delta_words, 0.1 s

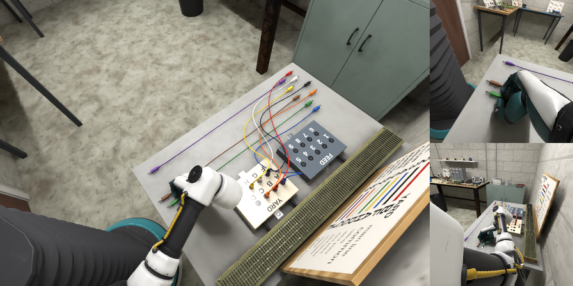R -151 692 169, -38 88 -28, -60 0 80, 4, tips 18 33 106, 18 61 108, 6 43 74, -10 40 66, -21 39 59. Base. Camera 694, -4 88 47, 100 5 0

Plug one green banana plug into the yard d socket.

R down 10 tipaway 0 open 1t500500500i500500500m500500500r500500500l500500500 B500500500
